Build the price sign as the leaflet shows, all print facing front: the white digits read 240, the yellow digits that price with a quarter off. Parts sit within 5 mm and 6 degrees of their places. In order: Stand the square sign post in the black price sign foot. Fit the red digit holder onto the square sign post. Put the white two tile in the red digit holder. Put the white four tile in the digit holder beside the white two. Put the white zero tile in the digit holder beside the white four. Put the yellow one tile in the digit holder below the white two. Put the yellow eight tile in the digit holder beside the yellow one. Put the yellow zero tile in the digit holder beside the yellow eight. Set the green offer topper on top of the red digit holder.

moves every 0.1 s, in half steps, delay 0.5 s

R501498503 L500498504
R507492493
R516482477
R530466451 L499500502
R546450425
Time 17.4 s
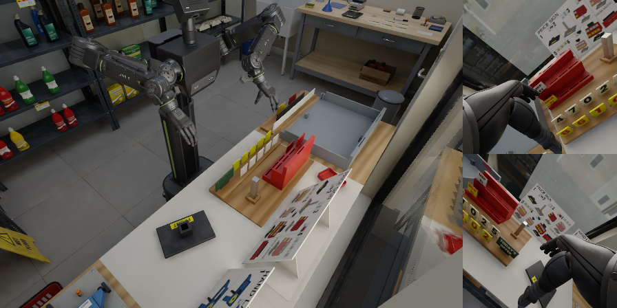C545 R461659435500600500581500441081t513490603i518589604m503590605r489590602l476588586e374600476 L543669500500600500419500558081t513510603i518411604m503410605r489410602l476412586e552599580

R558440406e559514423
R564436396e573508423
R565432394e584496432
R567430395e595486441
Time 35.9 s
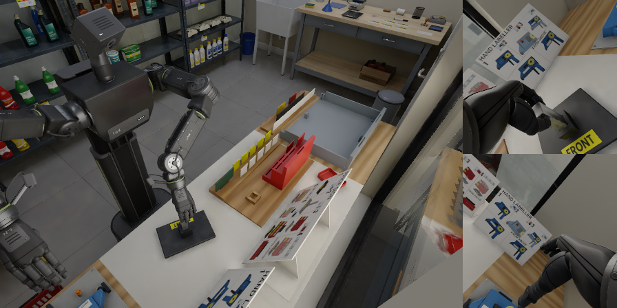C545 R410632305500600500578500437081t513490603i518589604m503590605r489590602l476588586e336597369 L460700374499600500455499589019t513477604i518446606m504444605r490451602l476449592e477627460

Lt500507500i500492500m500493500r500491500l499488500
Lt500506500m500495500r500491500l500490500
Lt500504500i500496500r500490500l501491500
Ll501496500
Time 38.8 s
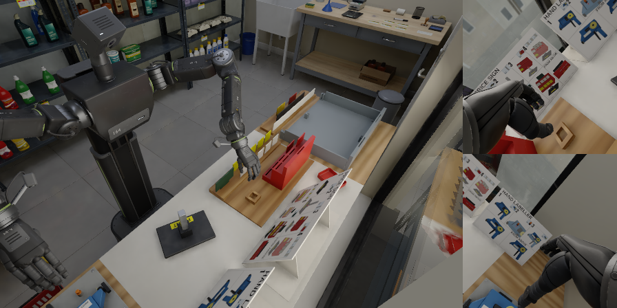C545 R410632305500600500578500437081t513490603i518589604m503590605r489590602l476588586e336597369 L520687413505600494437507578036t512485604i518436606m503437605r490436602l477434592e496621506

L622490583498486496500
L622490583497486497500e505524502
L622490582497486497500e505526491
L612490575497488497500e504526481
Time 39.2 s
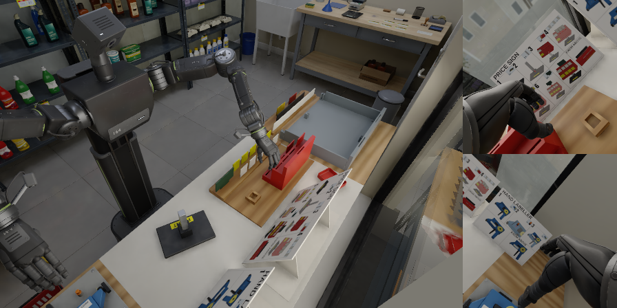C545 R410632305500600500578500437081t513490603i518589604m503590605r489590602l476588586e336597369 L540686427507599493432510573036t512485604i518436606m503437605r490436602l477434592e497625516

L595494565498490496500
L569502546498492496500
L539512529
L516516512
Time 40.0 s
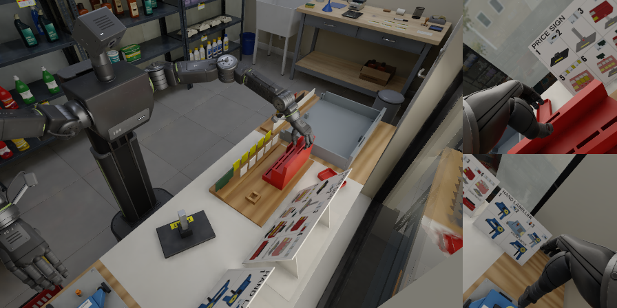C545 R411632305500600500578500437081t513490603i518589604m503590605r489590602l476588586e336597369 L578684452510599491423513563036t512485604i518436606m503437605r490436602l477434592e498634517

hold
hold
L496498500
L493498499
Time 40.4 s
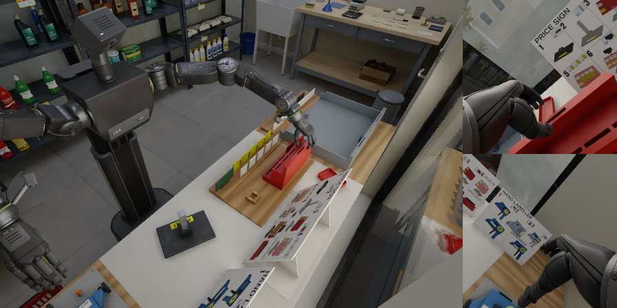C545 R411632305500600500578500437081t513490603i518589604m503590605r489590602l476588586e336597369 L580686453511599491423514562036t512485604i518436606m503437605r490436602l477434592e498636516

hold
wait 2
L498516501t500498500i500502499m500502500r500502500l500502500
L498534501t501495500i500504499m500501500
L496550502t500498500i500501500m500501500
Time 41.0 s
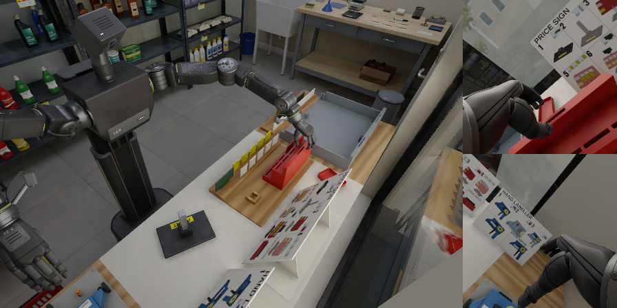C545 R411632305500600500578500437081t513490603i518589604m503590605r489590602l476588586e336597369 L580686453511599491423514562036t512485604i518436606m503437605r490436602l477434592e498636516

L496554502t500495499i500503500m500501500
L496554502t500501500i500499500
L498548501
L498532501
Lm500499500
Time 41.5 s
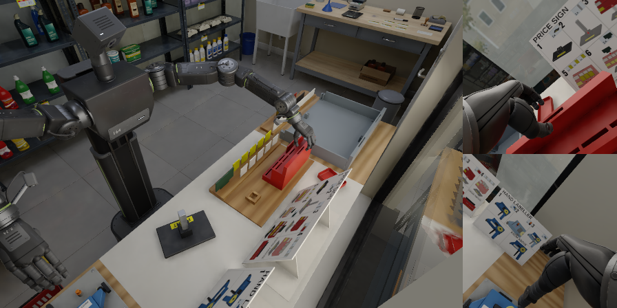C545 R410632305500600500578500437081t513490603i518589604m503590605r489590602l476588586e336597369 L580689453511599491423514562033t512484604i518438605m503438605r490437602l477436592e498637516

hold
hold
hold
Lt500495500i500504500m500505500r500505500l500505500
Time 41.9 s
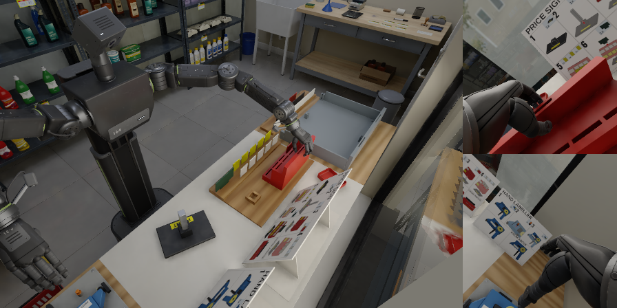C545 R411632305500600500578500437081t513490603i518589604m503590605r489590602l476588586e336597369 L580698453511599491423514562031t513482604i518439605m503439605r490438602l477436592e499641515

hold
Li500504500m500505500r500505500l500505500
Lt500496500i500504500m500505500r500505500l500505500
Lt500496500i500504500m500505500r500505500l500505500
Lt500496500i500504500m500505500r500505500l500506500
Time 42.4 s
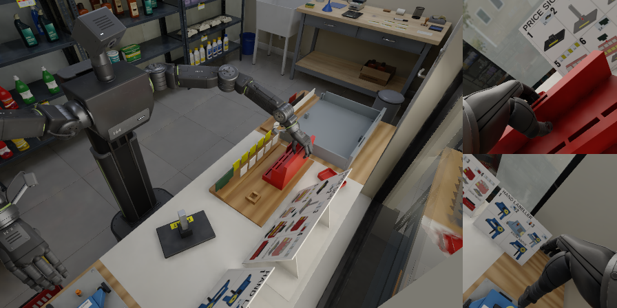C545 R411632305500600500578500437081t513490603i518589604m503590605r489590602l476588586e336597369 L580700453511599491423514562032t513483604i518438605m503438605r490438602l477436592e499643514

Lt500498500i500504500m500505500r500506500l500506500
Lt500501500i500504500m500505500r500505500l500506500
Li500504500m500505500r500501500
Li500505500m500500499l501500500
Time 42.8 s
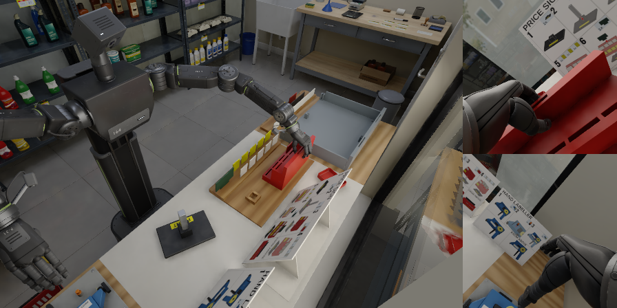C545 R411632305500600500578500437081t513490603i518589604m503590605r489590602l476588586e336597369 L580700453511599491423514562020t513477604i518444605m503445605r490445602l477443592e499643514

Li500505500m500499499
L495498504500500500500i500505500
Lt501491498i499503498m500504499r500502499l500502499
Lt501484495i499507496m501506498r500503499
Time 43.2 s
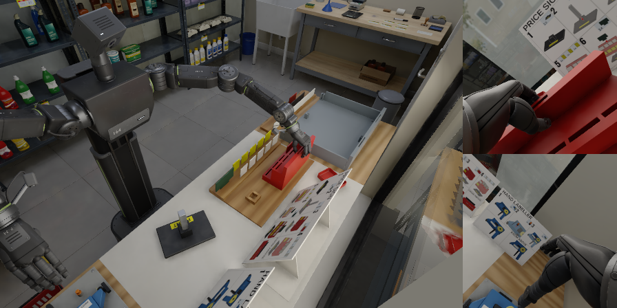C545 R411632305500600500578500437081t513490603i518589604m503590605r489590602l476588586e336597369 L580700452511599491423514562015t513477605i518449605m503450606r489450603l476449592e499643514

Lt502478493i499511495m501507498r500504499
hold
L496488502t502480493m500507498l501502500
L496468502m500507497r501504498
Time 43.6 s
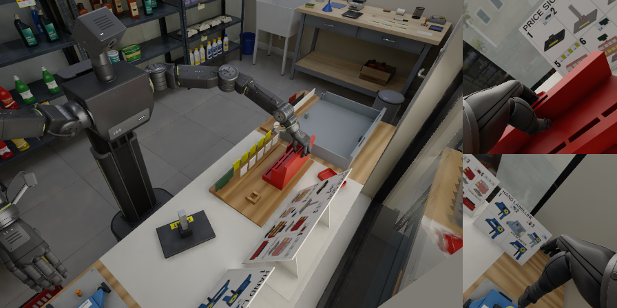C545 R411632305500600500578500437081t513490603i518589604m503590605r489590602l476588586e336597369 L580700453511599491423514562015t513477605i518451606m503449605r489449603l477448592e499643514

L488452497500502500500
L472440486500504500500e499456512
L445440470503506501500r500501500e498450516
L415444452503510503500e496446519
L392452439505514502500e493448518
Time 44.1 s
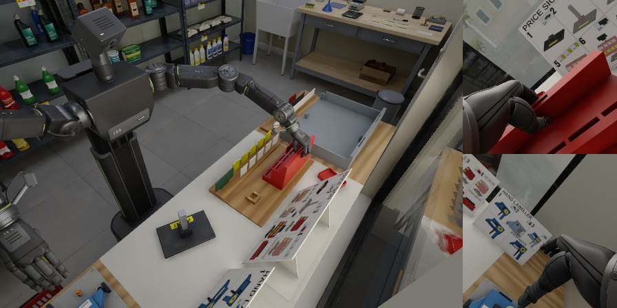C545 R411632305500600500578500437081t513490603i518589604m503590605r489590602l476588586e336597369 L580700453511599491423514562011t513475604i518451605m504451605r489450603l477449592e499643515

L378458432505516502500e495454509
L374458429506516504500t500479492i499509496m500504498l500501500e495456498
L376458428504516505500r500502499e493456490
L377452425504516505500
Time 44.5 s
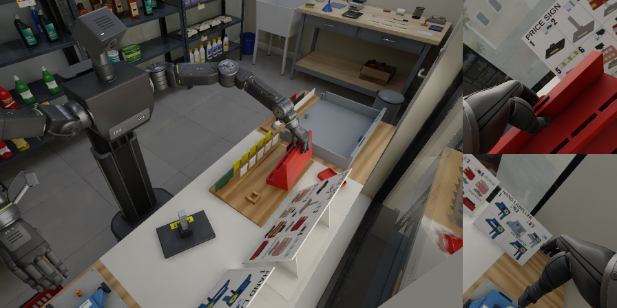C545 R411632305500600500578500437081t513490603i518589604m503590605r489590602l476588586e336597369 L577692451511599491424514564011t514476605i518452605m503452604r490453601l477451592e498637517

L377452425503514503500
L379448425503514503500
L379446425503514501500e492462458
L381444424503514501500e489458450
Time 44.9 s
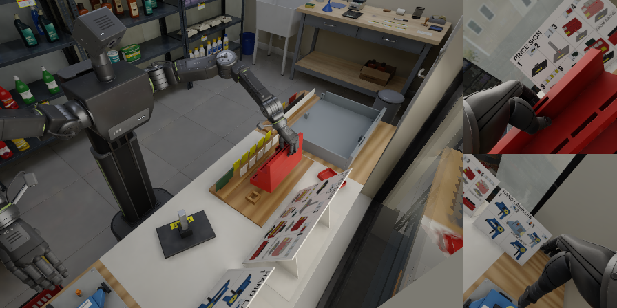C545 R411632305500600500578500437081t513490603i518589604m503590605r489590602l476588586e336597369 L559686440509599494429511570011t514476605i517452605m503452604r490452602l477451592e497629520

L383442425503514501500e486456443
L385442424503512501500e483458437
L385442424503512501500t499479492e481460428
L384446422504512500500e477462425
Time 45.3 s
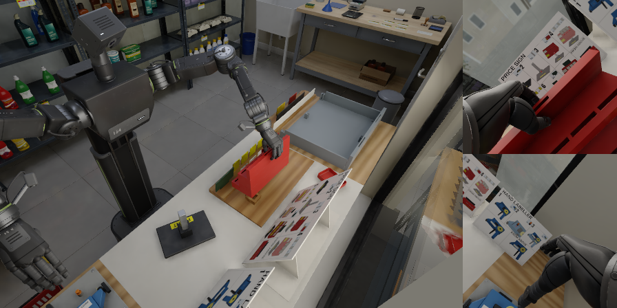C545 R411632305500600500578500437081t513490603i518589604m503590605r489590602l476588586e336597369 L539679427507600495435509575011t514475605i517451605m503452604r490453601l478452592e496622517

L384448422504514500500e473464420
L385452420506514504500e468468413
L386456417507514506500e463474407
L389460413509512509500e458482400
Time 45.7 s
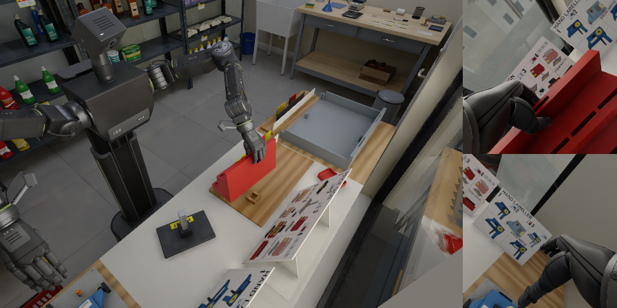C545 R411632305500600500578500437081t513490603i518589604m503590605r489590602l476588586e336597369 L521670414507600496441508580011t514475605i517451605m503452604r490453601l478452592e494615509

L389464412511514510500e451488395
L390466411511514510500e446496393
L390470411512514512500t498479492i501509497r500501500e439504392
L391474413509514511500e432510392
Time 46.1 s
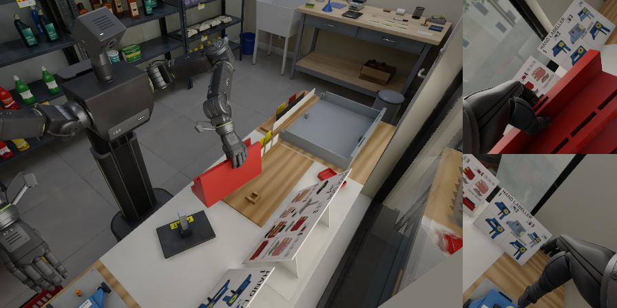C545 R411632305500600500578500437081t513490603i518589604m503590605r489590602l476588586e336597369 L502662400507600498447505584011t513475605i517451605m503452604r490453601l478452592e490608497

L394478414509514511500
L412494430509512509500e440536410
L444518457i499508498m501505498r501503499e468546438
L473536484e496548467
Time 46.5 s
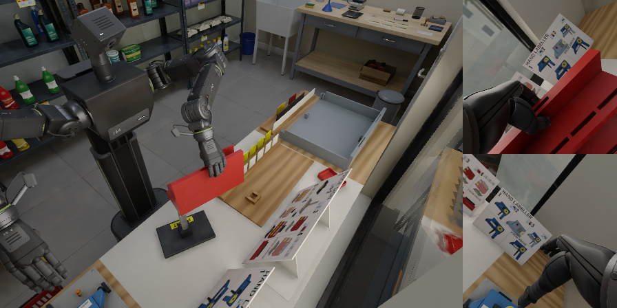C545 R410632305500600500578500437081t513490603i518589604m503590605r489590602l476588586e336597369 L484656385502600504453498588011t513475605i517451605m503452604r490453601l478452592e483605480

L493538499e509542485
L500530504
hold
hold
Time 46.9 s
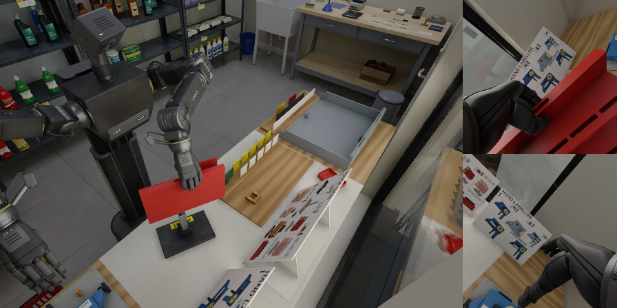C545 R410632305500600500578500437081t513490603i518589604m503590605r489590602l476588586e336597369 L467653370496599510461489591011t512475605i518452605m503452604r489452602l478452592e472608463

L497498503
hold
hold
hold
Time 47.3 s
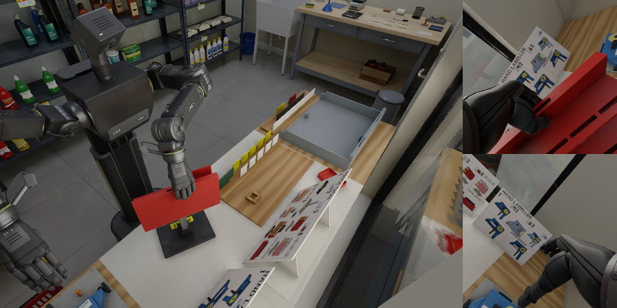C545 R411632305500600500578500437081t513490603i518589604m503590605r489590602l476588586e336597369 L464659368495599511462488592011t512475604i518451606m504452605r490452602l478452592e472615459

hold
L501496506
L501496508
hold
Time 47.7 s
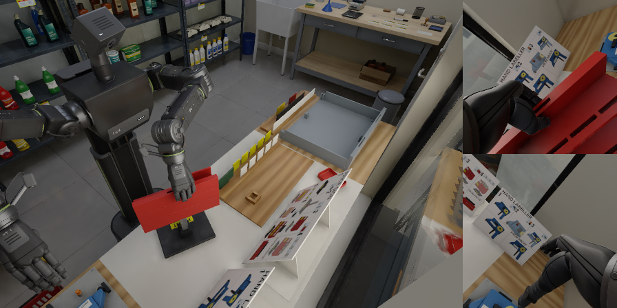C545 R410632305500600500578500437081t513490603i518589604m503590605r489590602l476588586e336597369 L463660367495599511462488592011t512475604i518451606m504452605r490452602l478452592e473615459

hold
hold
hold
L498502505503498501500
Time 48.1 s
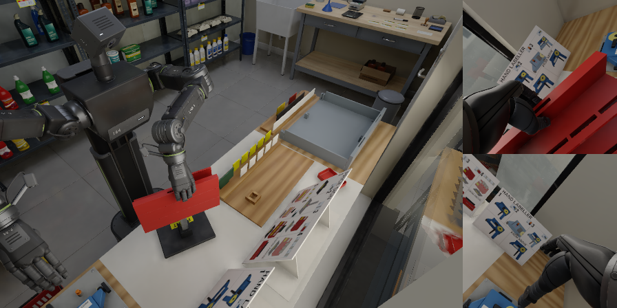C545 R411632305500600500578500437081t513490603i518589604m503590605r489590602l476588586e336597369 L464660368495599511462488592011t512475604i518451606m504452605r490452602l478452592e473615459

L497508503503496501500
L497514503t500479492
L498516505
L498518505500498500500
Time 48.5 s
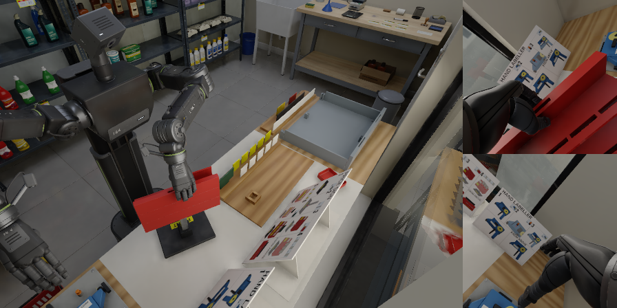C545 R410632305500600500578500437081t513490603i518589604m503590605r489590602l476588586e336597369 L464660368495599511462488592011t512475604i518451606m504452605r490452602l478452592e473615460

L500518504
L500512504
hold
hold
